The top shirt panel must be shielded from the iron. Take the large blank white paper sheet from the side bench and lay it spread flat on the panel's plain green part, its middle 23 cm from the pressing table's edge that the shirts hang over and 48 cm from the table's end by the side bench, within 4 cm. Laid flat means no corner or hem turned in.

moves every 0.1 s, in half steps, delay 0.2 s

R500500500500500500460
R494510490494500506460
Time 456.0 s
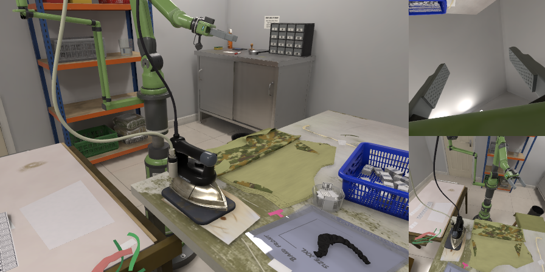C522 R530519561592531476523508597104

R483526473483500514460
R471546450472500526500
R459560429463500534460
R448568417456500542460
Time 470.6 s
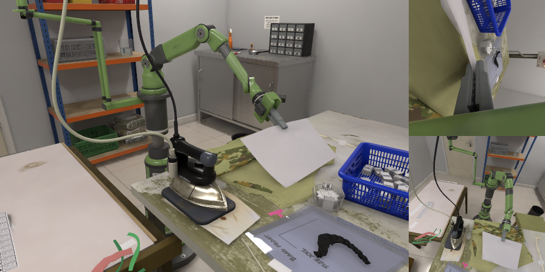C522 R569592486546552428529415457002

R475576534511494506500
R483570527510496508500
R489558517508496507500
R493536508
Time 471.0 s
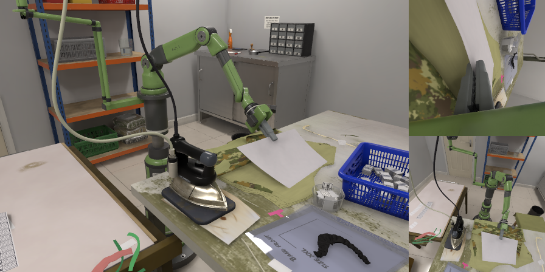C522 R564607494547559434534419452002

hold
hold
hold
hold
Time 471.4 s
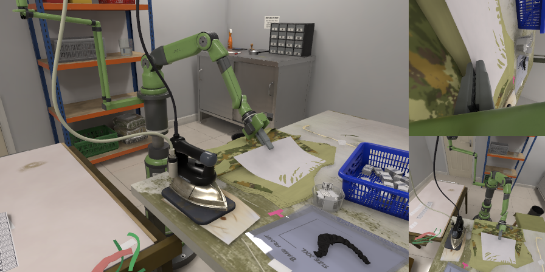C522 R562615497547563437537422450002

R502500501500500500519
hold
R500500500
hold
hold
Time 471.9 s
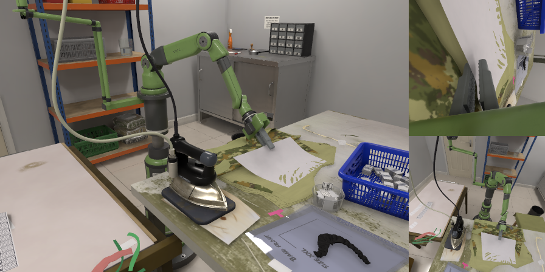C522 R562615497547563437537422450015

hold
R498498504
R488492518502502501500
R476480535504504502500
R468452542504508502500
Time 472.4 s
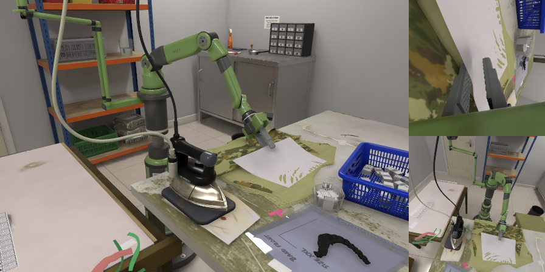C522 R562615497546563437537422450021

R466424536503510504540
R472404530504512505540
R478400524504510505540
R486414517504506502539
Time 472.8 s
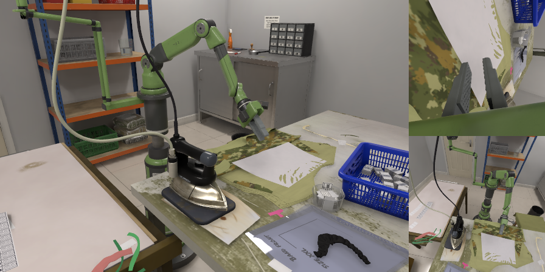C522 R555601505541565436536424445024

R492432514503504499500
R498462508
hold
hold
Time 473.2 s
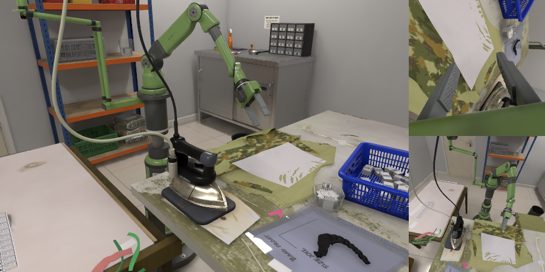C522 R553587508539567436534426443063

hold
hold
hold
hold
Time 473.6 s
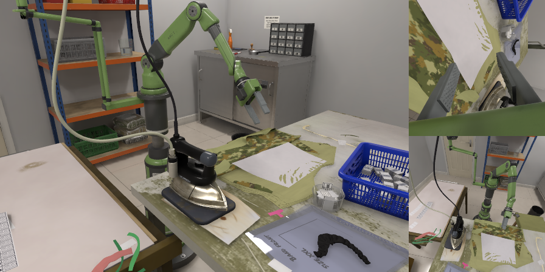C522 R553587509538567436534426442063

hold
hold
hold
hold
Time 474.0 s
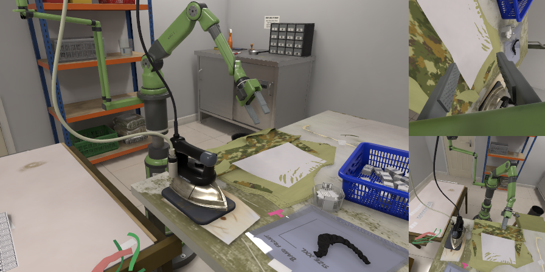C522 R553587508538567436534426443063

done
